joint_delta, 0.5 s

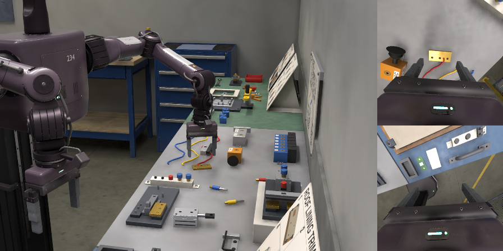R joints -22 121 15 124 -65 18 138, 384 -341 211, 0 0 -100, 0 -100 0, 110. L joints 106 86 -129 101 -67 -3 -131, 370 466 63, 0 0 -100, -83 -56 0, 84. Torso joints 809. Base. Camera 1018 -998 694, -41 86 -31, 90 43 -1

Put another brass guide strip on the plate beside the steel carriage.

R499500500500501500500500 L450487523489527499501500 B500500500
